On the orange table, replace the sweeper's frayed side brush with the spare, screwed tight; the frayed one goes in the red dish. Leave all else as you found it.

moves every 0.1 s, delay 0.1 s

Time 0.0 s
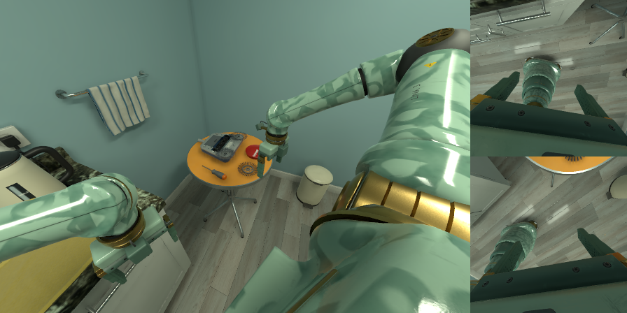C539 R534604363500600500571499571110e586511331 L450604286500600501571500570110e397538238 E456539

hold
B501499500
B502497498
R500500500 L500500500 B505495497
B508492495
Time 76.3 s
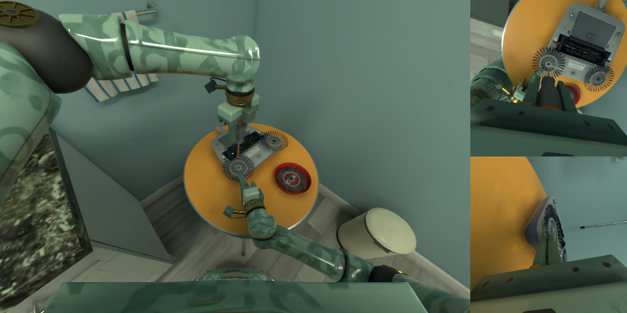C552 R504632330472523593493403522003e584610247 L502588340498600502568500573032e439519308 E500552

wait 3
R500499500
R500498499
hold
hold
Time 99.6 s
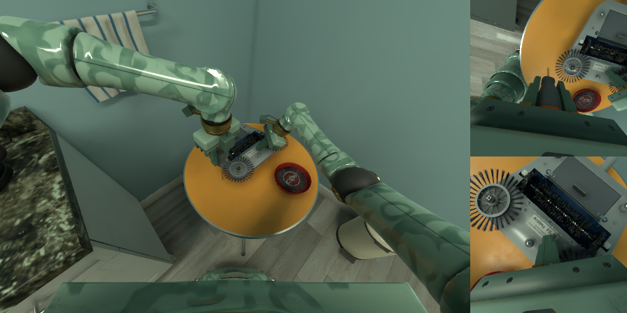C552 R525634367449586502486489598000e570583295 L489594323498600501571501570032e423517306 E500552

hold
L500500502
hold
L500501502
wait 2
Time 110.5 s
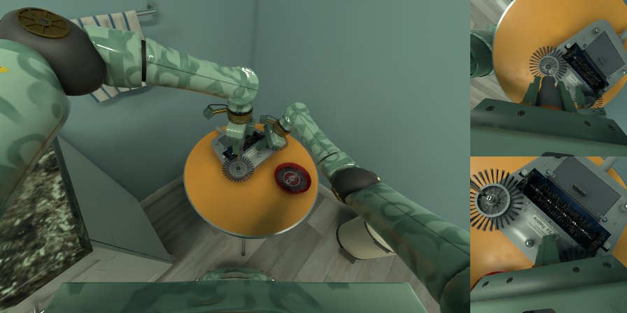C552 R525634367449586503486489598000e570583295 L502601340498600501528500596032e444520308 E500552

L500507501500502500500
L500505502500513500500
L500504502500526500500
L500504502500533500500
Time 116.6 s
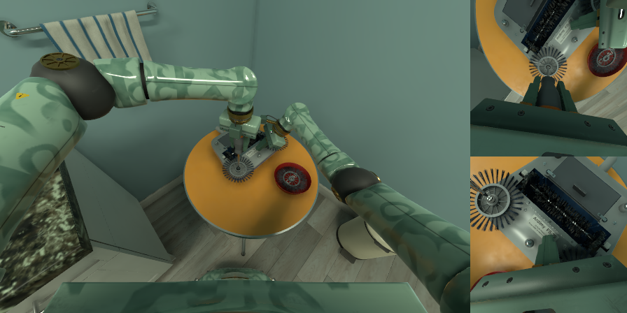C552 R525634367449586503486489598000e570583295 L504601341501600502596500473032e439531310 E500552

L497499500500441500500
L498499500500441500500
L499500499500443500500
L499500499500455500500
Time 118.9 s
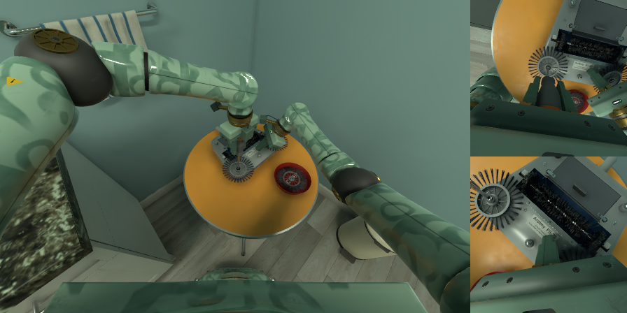C552 R525633367449586503486489598000e570583295 L503603340499600502579500562032e442525309 E500552

L500501501
hold
hold
L500502501500512500500
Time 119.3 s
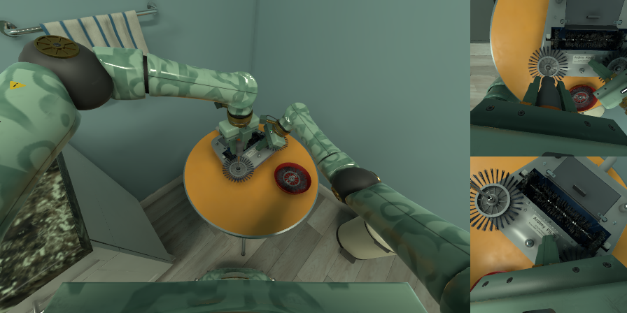C552 R525634367449586503486489598000e570583295 L503603341499600502586500551032e441527309 E500552

L501503501500533500500
L501504502500548500500
L502504501500554500500
L502504501500555500500
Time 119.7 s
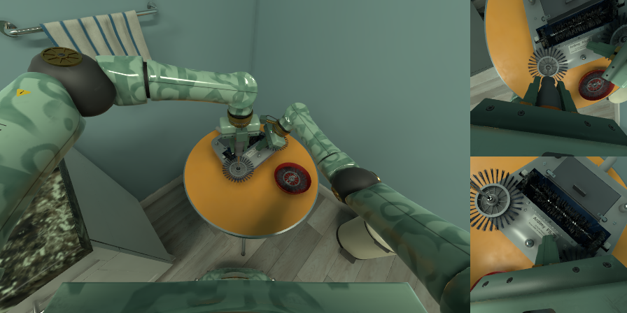C552 R525634367449586503486489598000e570583295 L503603341500600502600500505032e440530310 E500552

L502504501500555499500
L501504501500555499500
L501503500500555499500
L502503500500555500500
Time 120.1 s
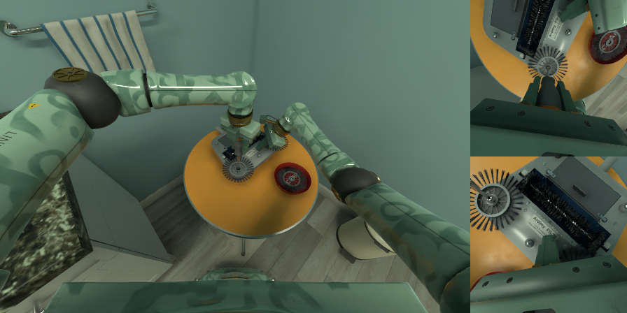C552 R525634367449586503486489598000e570583295 L504603341502600501575500433032e438537310 E500552

L502504500500555500500
L501503499500555499500
L500503499500555499500
L500504499500555499500
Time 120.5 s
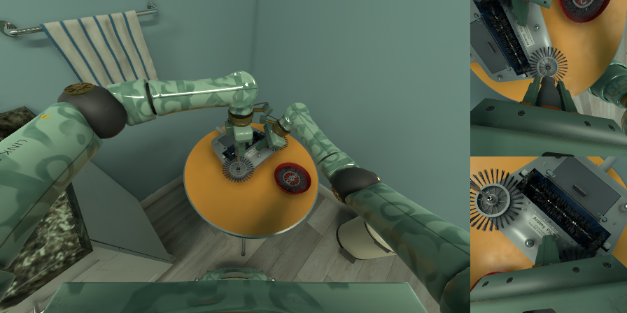C552 R525634367449586503486489598000e570583295 L504603340502600500507500400032e438542310 E500552

L500504499500555499500
L499503499500555499500
L499503499499555499500
L499504500499555499500
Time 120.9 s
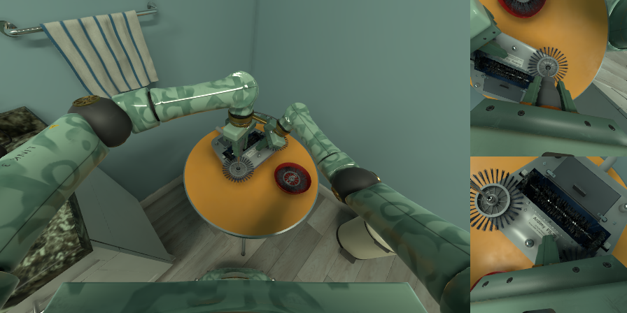C552 R525634367449586503486489598000e570583295 L504603339501600499435500424032e438548309 E500552

L499504500500555499500
L498504500500556499500
L498503500500556499500
L498504501500555499500
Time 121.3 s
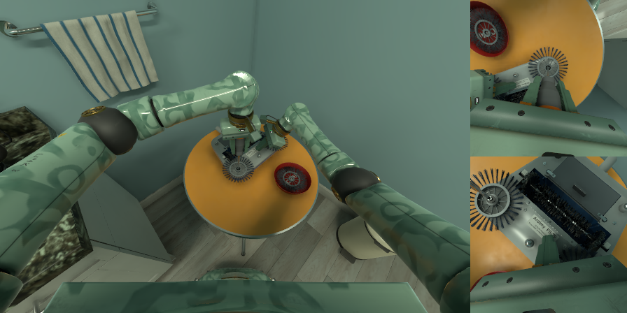C552 R525634367449586503486489598000e570583295 L504603339500600498402500482032e439553309 E500552

L499504501499555500500
L499504501499548500500
L499503501500534500500
L499503501500520499500
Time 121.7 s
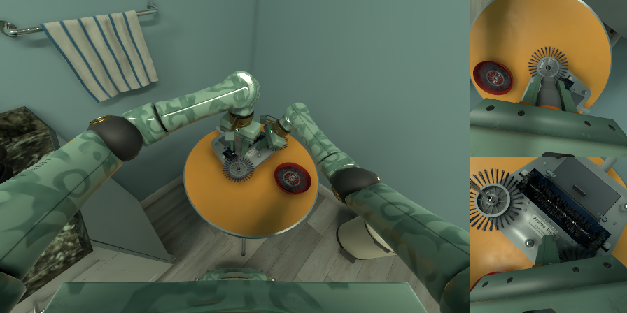C552 R525634367449586503486489598000e570583295 L503603339498600499419499559032e440557308 E500552

hold
hold
hold
L500495501500496500500
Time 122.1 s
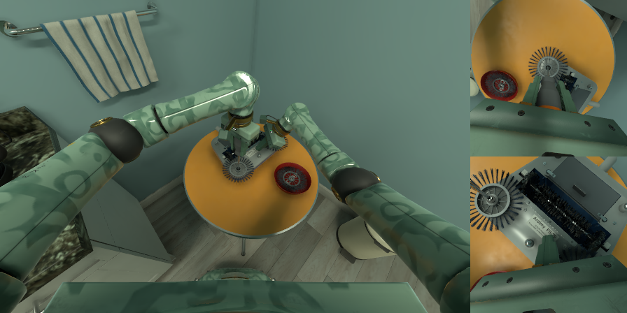C552 R525634367449586503486489598000e570583295 L503603339498600499426499567032e440558307 E500552

L500491500500488499500
L501491500500469499500
L501497500500452500500
L502499500499443500500
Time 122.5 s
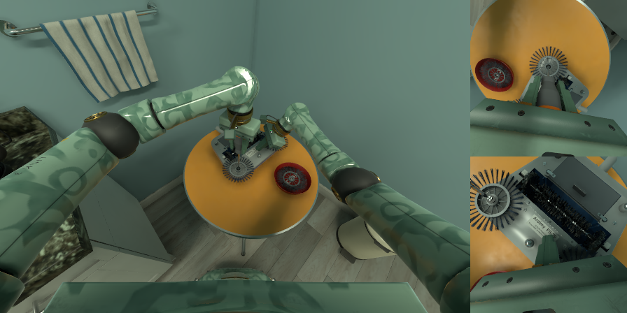C552 R525633367449586503486489598000e570583295 L503601339500600499409500542032e439555308 E500552

L503500501500441500500
L502500501500440500500
L502500502500440501500
L501499502500441500500
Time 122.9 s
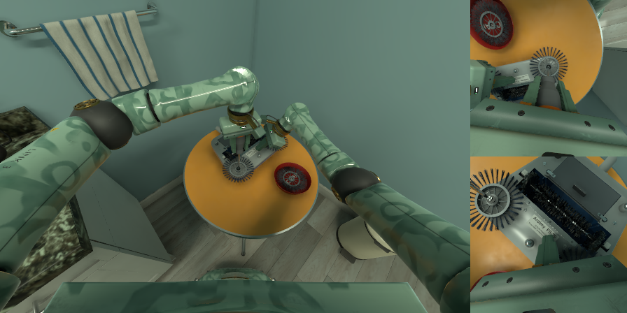C552 R525634367449586503486489598000e570583295 L504601339501600499408500460032e438549309 E500552

L502499502500441500500
L501500502500440500500
L501500503499440500500
L500500503500441500500
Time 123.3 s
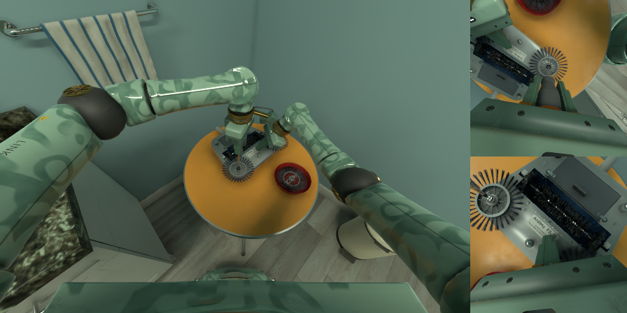C552 R525634367449586503486489598000e570583295 L504601340502600500470501405032e437543310 E500552

L499500503500441500500
L499500502500441500500
L499500503499440500500
L499500503499440500500
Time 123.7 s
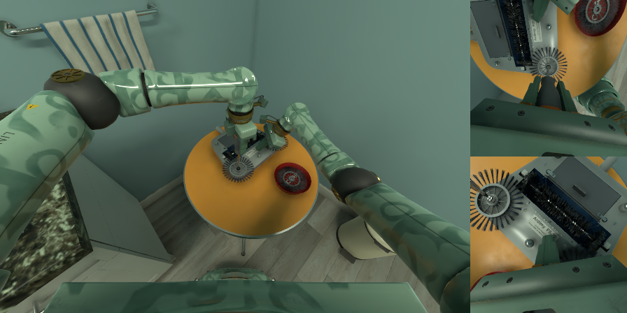C552 R525634367449586503486489598000e570583295 L504601340502600502551501414032e438537310 E500552

L498500502500440500500
L498499501500441501500
L498499500500441500500
L498500501500441500500
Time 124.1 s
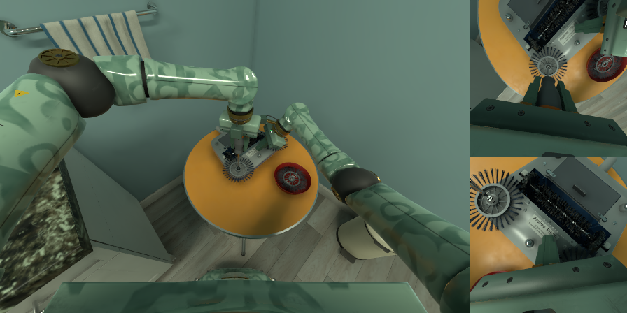C552 R525634367449586503486489598000e570583295 L504601341500600502598500483032e440531310 E500552

L497500500500441500500
L498500500500440500500
L498500499500443500500e511481497
L499499499500455500500
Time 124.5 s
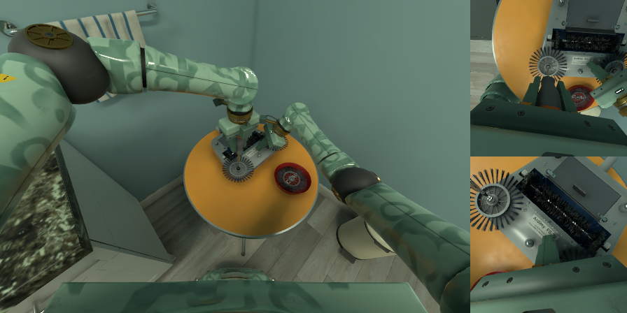C552 R525634367449586503486489598000e570583295 L503601341499600502584500554032e442524309 E500552

L499499500500471500500
L500500500500486500500
L500500501499495500500
hold
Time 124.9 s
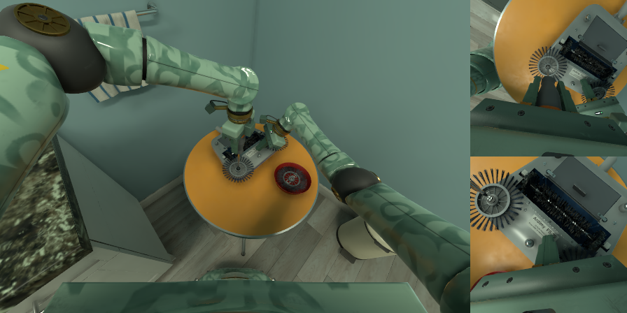C552 R525633367449586503486489598000e570583295 L502601340498600501550500587032e444519308 E500552

hold
hold
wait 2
L500502500
L500505500
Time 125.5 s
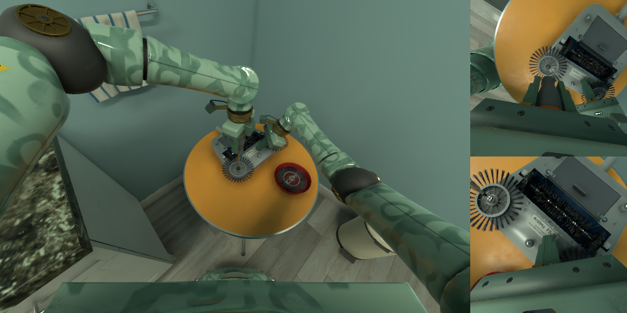C552 R525633367449586503486489598000e570583295 L502601340498600501550500587032e444519308 E500552

L500507501
L500508501500502500500
L500506501500514500500
L501504501500528500500
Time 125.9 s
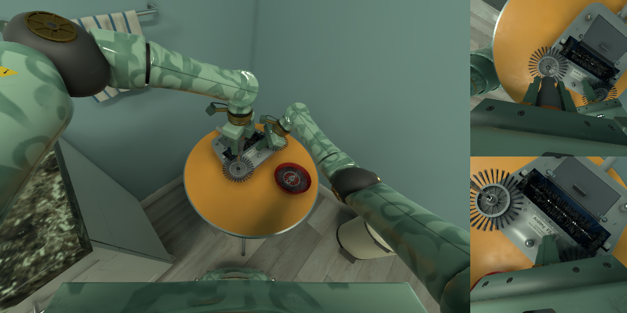C552 R525634367449586503486489598000e570583295 L502603341498600501552500585032e445521308 E500552

L501504501500536500500
L501504502500535500500
L501504501500523499500
hold
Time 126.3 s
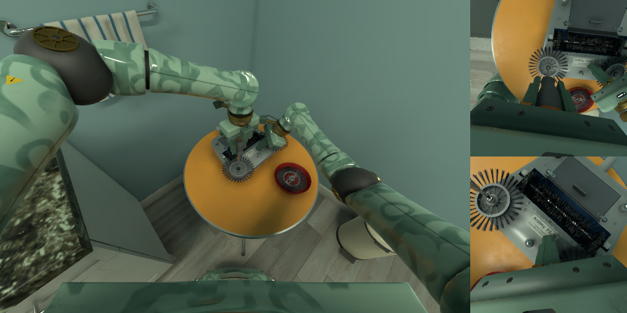C552 R525633367449586503486489598000e570583295 L503603341498600502582500557032e443524309 E500552

hold
hold
L501505501500512500500
L502505501500533500500
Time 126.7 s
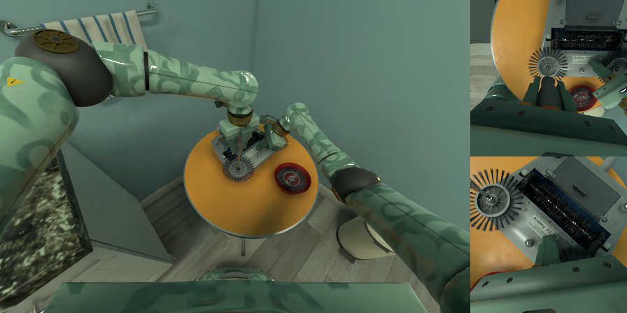C552 R525633367449586503486489598000e570583295 L503603341499600502587500550032e442525309 E500552

L502505501500549499500
L502505501499555499500
L503505500499556499500
L503505500500557499500
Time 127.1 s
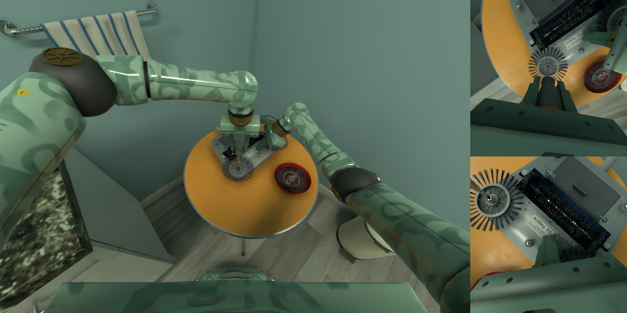C552 R525633367449586503486489598000e570583295 L504603341500600502599501485032e441530310 E500552

L502505499500557499500
L501505499499556499500
L501505499499556500500
L501505498500556500500
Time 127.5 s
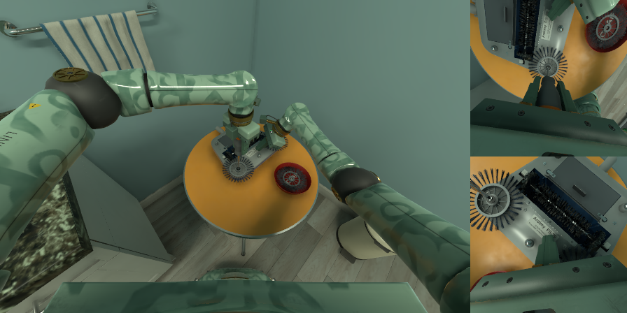C552 R525633367449586503486489598000e570583295 L504603341501600501559500419032e439537310 E500552

L500505498500556499500
L500506498499556499500
L499506499499556500500
L499505499500557500500
